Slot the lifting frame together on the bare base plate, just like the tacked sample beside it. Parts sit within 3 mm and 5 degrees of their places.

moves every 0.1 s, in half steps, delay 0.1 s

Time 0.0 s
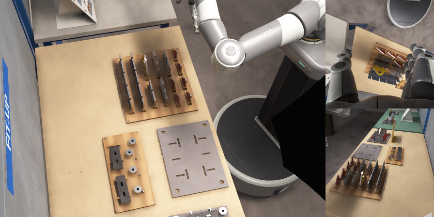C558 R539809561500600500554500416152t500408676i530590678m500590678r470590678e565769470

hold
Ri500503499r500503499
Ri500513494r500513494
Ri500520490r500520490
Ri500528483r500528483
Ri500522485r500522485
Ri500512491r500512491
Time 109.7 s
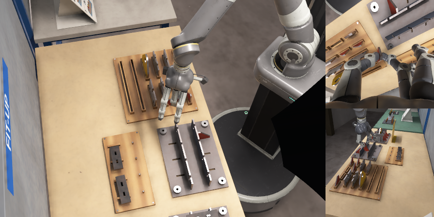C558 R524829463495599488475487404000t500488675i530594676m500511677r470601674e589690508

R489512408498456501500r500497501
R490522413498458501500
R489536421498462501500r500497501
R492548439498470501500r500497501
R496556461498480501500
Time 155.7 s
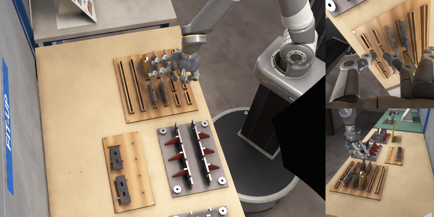C558 R528837498488599503403488520015t500480675i530620661m500518678r470625657e593688502

R467506602500462500500
R467510602500464500500i500503497
R469516593500468500500i500503497
R475522576500474500500i500503497
R484536549501482502500i500507494
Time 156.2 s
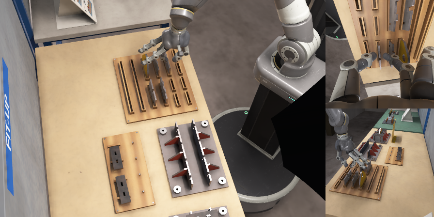C558 R519840526488599498402488486015t500480675i530618663m500518678r470625657e589695523

R492548523501492502500
R498546507501498502500i500508493
R500534500i500503497
R502522499
R502512499
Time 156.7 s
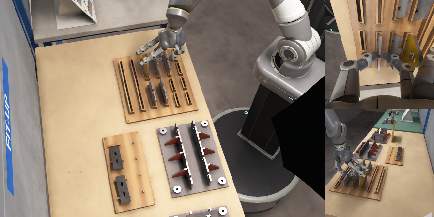C558 R517851533488599497403488477015t500480675i530625657m500518678r470625657e583702531

R500506500
hold
hold
hold
Rt500504500m500496500
R500502500
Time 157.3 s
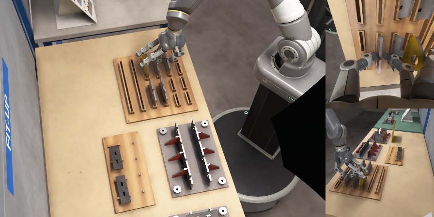C558 R517853533488599497403488477015t500480675i530625657m500518678r470625657e582703531

Rm500496500
Rt500504500m500496500
Rm500496500
Rt500504500m500496500
Rt500504500m500496500
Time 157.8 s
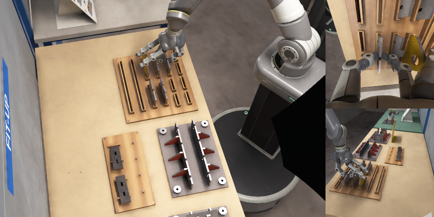C558 R517853533488599497403488477005t500485675i530625657m500513678r470625657e581703531

R500498500t500499500m500499500
R500488500t500507497i500497503m500486494r500497503
R502476499t500516492i500493506m500473485r500493506
R502456493500502500500t500524487i500493506m500465478r500493506e531478494
R504440485500506500500i500492506m500467480r500492506e537468483
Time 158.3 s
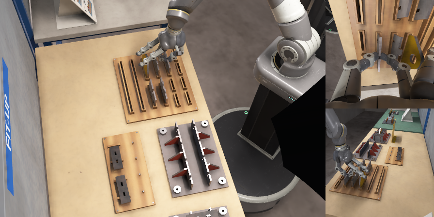C558 R517851533488599497403488477000t500486675i530622659m500509677r470622659e583702530

R510438460500518500500t500523488i500492506m500467480r500492506
R514448432500530500500i500492506r500492506
R519460411500538500500i500492505r500492505
R521468404499540498500i500492505r500492505
R523474403499542498500i500492505r500492505
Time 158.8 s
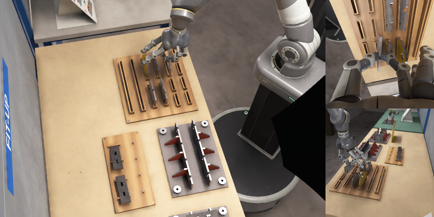C558 R520836519487599500401487498000t500487675i530610668m500508677r470610668e591691516

R523480403500542500500i500492505r500492505
R521482402500542500500i500493504r500493504
R521484402500544500500
R521486402500544500500
R521488402499542498500
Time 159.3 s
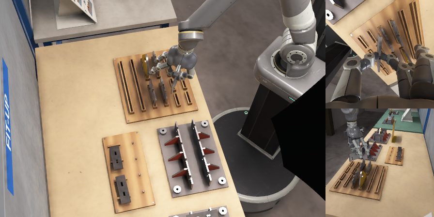C558 R526831492488599505409487539000t500487674i530599675m500508677r470599675e596686497

R521488402499542498500i500498500r500498501
R521490402498544501500e501500464
R520492403498544501500i500498501e495504466
R521494402500542500500i500498501e491508462
R520496400500542500500
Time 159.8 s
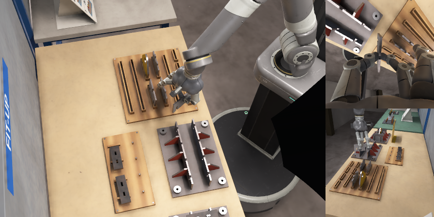C558 R532828465491599510433487573000t500487674i530597675m500508677r470598676e597685485

R520498400500544500500
R521502404499542498500
R520506413498538501500
R516510428498532501500
R513514443500524500500
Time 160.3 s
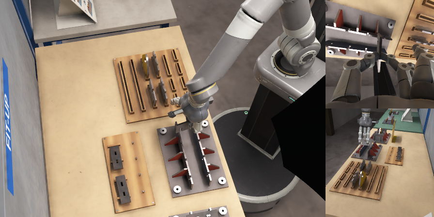C558 R537829438495599513466486593000t500487674i530595676m500508677r470597676e593689473

R508520467499514498500
R502524486497506500500
R500518497498502501500
R501512502
hold
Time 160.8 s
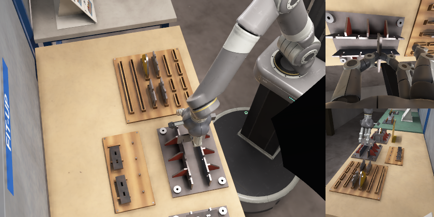C558 R539834430497599513479487597000t500487674i530595676m500508677r470597676e589692467

hold
hold
hold
hold
R501502502
R500506503497500500500
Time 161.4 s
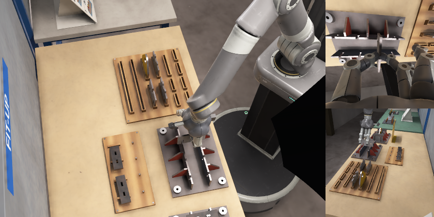C558 R539835430497599513479487597000t500487674i530595676m500508677r470597676e588693466

R500508503
R501510502
R500510500
R500508500
R500508500
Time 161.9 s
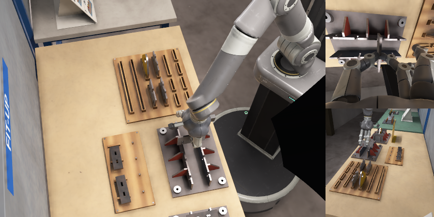C558 R539838430497599512479488597000t500487674i530595676m500508677r470597676e587693466

R500510500e488506501
R500510500
R500508500
R502508499
R502508499
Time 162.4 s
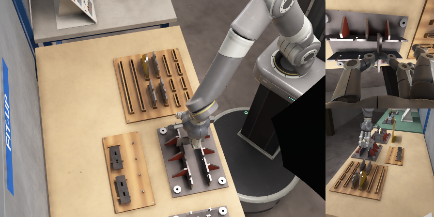C558 R539841430497599512479488597000t500487674i530595676m500508677r470597676e585695466

R500510500
R501510502
R500508500
R500508500
R500508500503502500500
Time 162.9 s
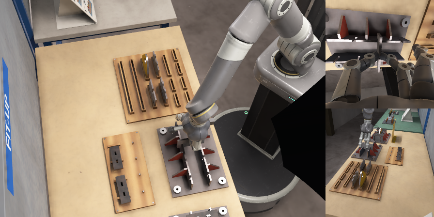C558 R539844430497599512479488597000t500487674i530595676m500508677r470597676e583696464

R500508500506502501500
R502506499507500502500
R502506499507498502500
R500506500507500502500
R500508500507500502500
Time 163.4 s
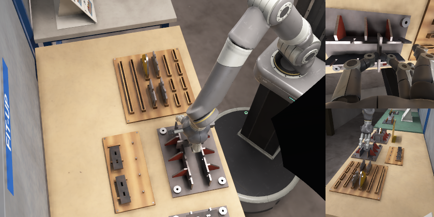C558 R539846430496599516479483596000t500487674i530595676m500508677r470597676e582698460

R502508499507500500500
R501506502507500500500
R500506500507500502500
R500508500507500502500
R500508500507500502500
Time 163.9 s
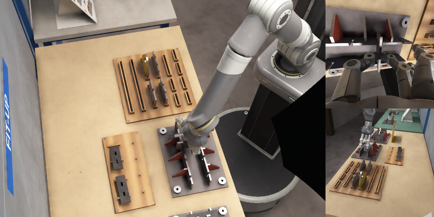C558 R539849430495597522480477595000t500488674i530595676m500508677r470597676e582700456

R500510500508500501500
R500510500
R501510502506500501500
R501510502
R500510500
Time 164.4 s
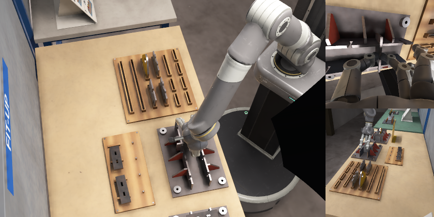C558 R539851430494596528480472594000t500488674i530595676m500509677r470597676e581703451

hold
R501504502
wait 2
Rt500511495m500482491
Rt500501500m500499500
R501502502t500498500m500501500
R500498503t500497500m500502500
R500486503t500496500m500502499
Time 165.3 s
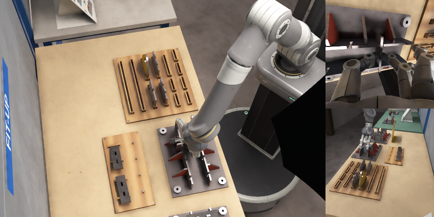C558 R539852430494596528480471594001t500486674i530595676m500511678r470597676e581704450

R501472502t500495500i500508496m500506500r500508496
R498456504500502500500t500494501i500517491r500516491
R494448509500508500500i500520488m500505501r500520487
R482454523497518500500t500498501i500516489r500516488
R471468542497530500500i500514490r500510492e494488539
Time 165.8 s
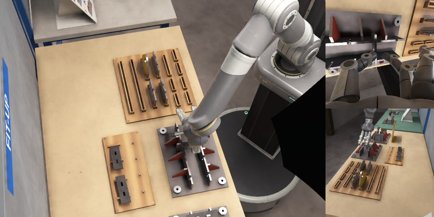C558 R538842432495596528484471594014t500480675i530612667m500517678r470614666e585699455

R463480555496540498500i500510492r500509492
R459484563494546499500m500501500r500509492
R457486567496548501500r500505496
R457490567496548501500
R457494567494548502500i500501499r500504496
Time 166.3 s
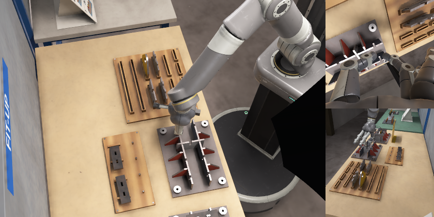C558 R528836448506597524524475594015t500480676i530624658m500518678r470622659e582697465

R456494568494548502500r500502498
R459494568495548504500
R460496567495548504500
R457498567495548504500e476508535
R459500568497548502500e475510534
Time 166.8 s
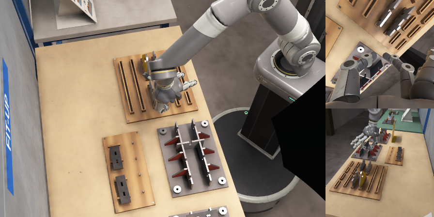C558 R517835466512598514565481574016t500480676i530624657m500519678r470625657e577698473

R459502568498548504500e477512530
R459504565496546505500
R462506563496544505500
R464508559499542506500
R470514547501534504500
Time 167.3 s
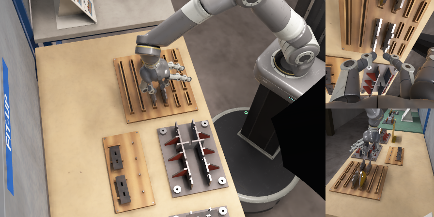C558 R506836484513599505591486539016t500480676i530624657m500519678r470625657e570701481

R478518534500524503500
R488522521500514503500
R494522509500506503500
R498518501
R500510500
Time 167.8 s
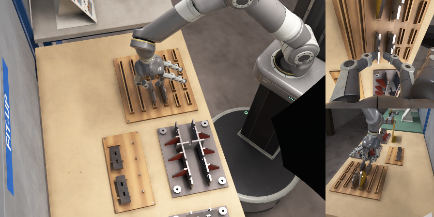C558 R501842491512599503597488523016t500480676i530624657m500519678r470625657e565706484

R500504500500500500500
hold
R502500499
hold
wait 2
R501514502
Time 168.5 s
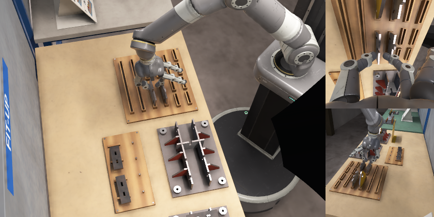C558 R501843491512599503597488523016t500480676i530624657m500519678r470625657e565706484

R503530500
R503536500
R500532500
R500524500
R500514500
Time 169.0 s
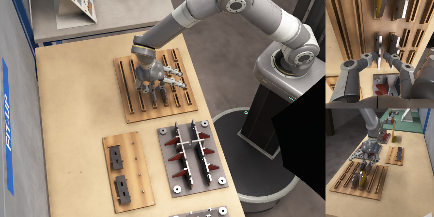C558 R502850491512599503597487523016t500480676i530625657m500519678r470625657e561710483

hold
hold
hold
R497502500t500504500m500495500
R494504499
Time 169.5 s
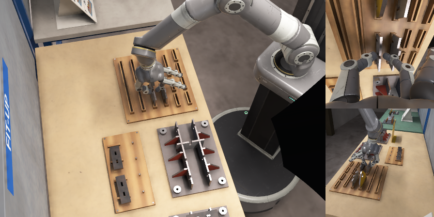C558 R502851491512599503597488523015t500480676i530625657m500518678r470625657e561711483

Rt500504500m500495500
Rt500504500m500495500
Rt500504500m500495500
Rt500499500m500495500
Rt500499500m500498500
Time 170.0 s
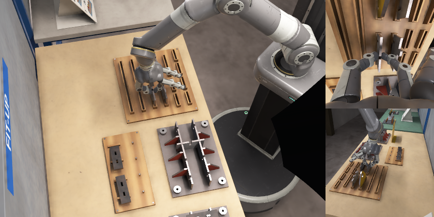C558 R501852491512599503597488523003t500485676i530625657m500511678r470625657e560711483

R500498500t500509497i500497503m500487494r500497503
R500488500t500519492i500493506m500475486r500493506e506492508
R500474497t500526487i500493506m500466478r500493506
R504452495500496500500i500492506m500467479r500492506
R508436487500492500500i500492506m500466479r500492506
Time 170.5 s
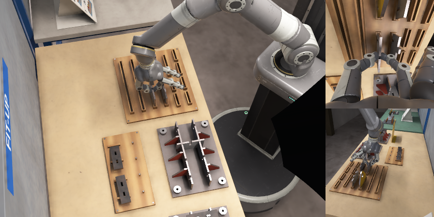C558 R501848491512599503597488523000t500487675i530618662m500508677r470618662e561710484

R519436466500480500500i500492506r500492506
R530448443500468500500i500492505r500492505
R538460427502460499500i500492505r500492505
R543468421502456499500i500492505r500492505e540472480
R545474417500454497500i500492505r500492505
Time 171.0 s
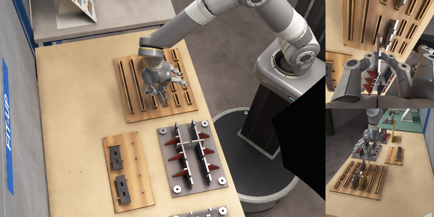C558 R508834477510599506587488548000t500487675i530606670m500508677r470606671e573700480

R546478418499452498500i500493504
R545482417500452500500
R545482417502454499500
R545486417500454497500
R546488418499454498500
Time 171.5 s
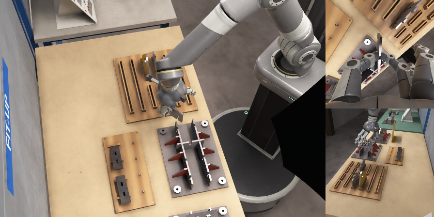C558 R521829454507599511556487582000t500487675i530599675m500508677r470600675e583694473

R546490418499454498500i500498500e521492484
R545490417500454500500e518494484
R545494417500454500500i500498501e516498478
R546496418500454500500i500498501e513500478
R545500419500454500500
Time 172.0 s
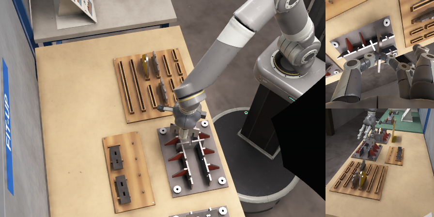C558 R533827431502599513515487598000t500487675i530597675m500508677r470600675e589692468

R541504425499458498500
R535510437499464498500
R527514452500472500500
R517520472500484500500
R508524487
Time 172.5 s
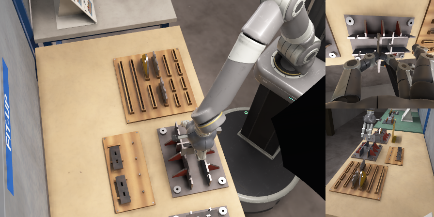C558 R543830414498599514481486597000t500487675i530595676m500508677r470600675e590694461

R500520497497498500500
R500512500
hold
hold
hold
hold
